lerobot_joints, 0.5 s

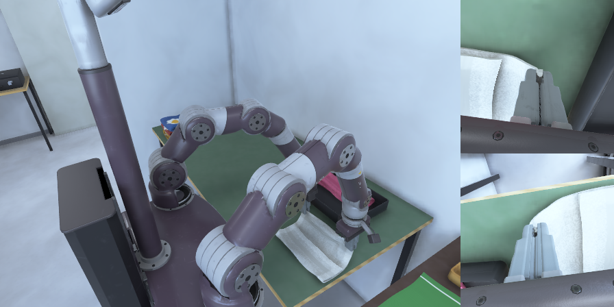R joints -8 52 13 87 -1 22 -81, 526 -123 853, 11 1 -99, -99 1 -11, 4. L joints -12 42 38 68 -1 25 -77, 523 94 845, 13 -2 -99, 99 0 13, 6. Torso joints 742. Base. Camera -87 -533 1629, 38 77 -52, 87 -48 -7
{"right_j1.pos": -8.2, "right_j2.pos": 52.4, "right_j3.pos": 12.5, "right_j4.pos": 86.7, "right_j5.pos": -1.1, "right_j6.pos": 21.9, "right_j7.pos": -80.5, "right_grip.pos": 4, "left_j1.pos": -11.8, "left_j2.pos": 41.6, "left_j3.pos": 38.4, "left_j4.pos": 67.6, "left_j5.pos": -0.9, "left_j6.pos": 25.0, "left_j7.pos": -77.3, "left_grip.pos": 6, "t1.pos": 741.5, "forward.pos": 0.0, "left.pos": 0.0, "turn_left.pos": 0.0}

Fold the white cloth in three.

{"right_j1.pos": -8.6, "right_j2.pos": 43.1, "right_j3.pos": 17.3, "right_j4.pos": 98.1, "right_j5.pos": -2.4, "right_j6.pos": 9.9, "right_j7.pos": -78.8, "right_grip.pos": 0, "left_j1.pos": -12.5, "left_j2.pos": 31.5, "left_j3.pos": 44.4, "left_j4.pos": 77.1, "left_j5.pos": -1.2, "left_j6.pos": 14.8, "left_j7.pos": -76.1, "left_grip.pos": 7, "t1.pos": 741.5, "forward.pos": 0.0, "left.pos": 0.0, "turn_left.pos": 0.0}
